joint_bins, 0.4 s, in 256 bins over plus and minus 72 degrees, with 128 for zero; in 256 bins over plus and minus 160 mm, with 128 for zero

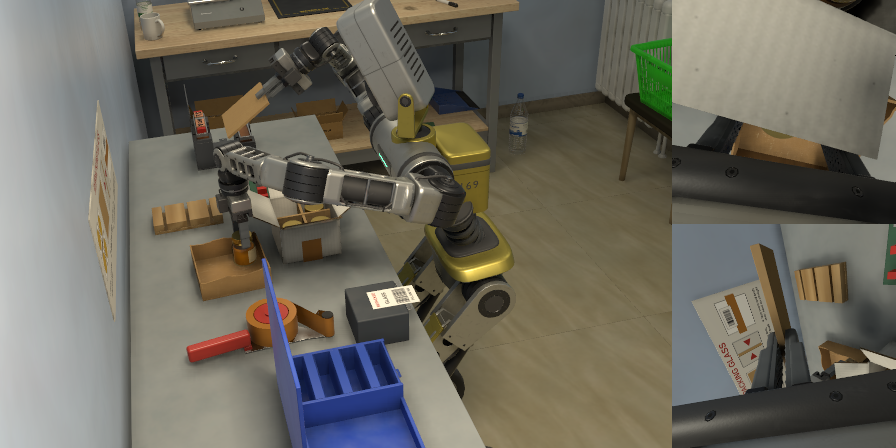R joints 150 86 -94 138 -89 90 -39, 350 -304 309, 82 1 -58, -58 0 -82, 5. L joints 111 5 -108 76 -66 80 -106, 463 -24 82, 0 0 -100, -14 99 0, 72. Torso joints 281. Base. Camera 529 1639 1096, -15 -84 -52, -98 21 -6

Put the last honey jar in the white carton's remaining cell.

128 128 128 128 128 128 128 0 128 128 128 128 128 128 128 96 128 128 128 128
